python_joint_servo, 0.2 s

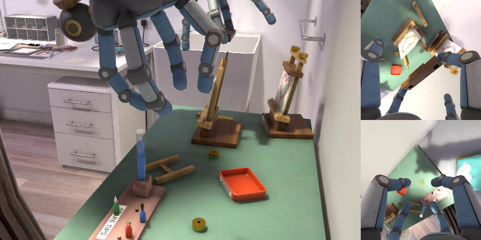R joints 85 45 -108 142 31 -102 -123, 497 -244 1119, 35 0 -94, -93 13 -34, 75, tips 0 -47 179, 48 0 178, 0 47 178, -48 0 179. L joints 58 11 -59 129 14 -114 -89, 586 247 1118, 33 -7 -94, 15 99 -2, 116, tips 0 68 179, 116 0 177, 0 -68 179, -115 0 177. Torso joints 585. Camera 555 -733 1283, -8 92 -39, 100 9 1
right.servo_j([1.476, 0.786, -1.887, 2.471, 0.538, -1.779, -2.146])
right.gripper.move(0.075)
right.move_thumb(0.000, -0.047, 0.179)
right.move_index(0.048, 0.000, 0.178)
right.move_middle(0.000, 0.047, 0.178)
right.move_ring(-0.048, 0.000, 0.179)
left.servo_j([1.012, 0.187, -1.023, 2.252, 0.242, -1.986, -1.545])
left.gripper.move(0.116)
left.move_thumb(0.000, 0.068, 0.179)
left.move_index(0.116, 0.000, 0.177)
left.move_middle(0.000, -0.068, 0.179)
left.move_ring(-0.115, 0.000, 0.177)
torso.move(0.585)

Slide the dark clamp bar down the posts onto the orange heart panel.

right.move_thumb(0.000, -0.047, 0.178)
right.move_middle(0.000, 0.048, 0.178)
right.move_ring(-0.047, 0.000, 0.179)
left.servo_j([1.049, 0.123, -1.040, 2.240, 0.177, -1.947, -1.626])
left.gripper.move(0.102)
left.move_thumb(0.000, 0.050, 0.175)
left.move_middle(0.000, -0.042, 0.174)
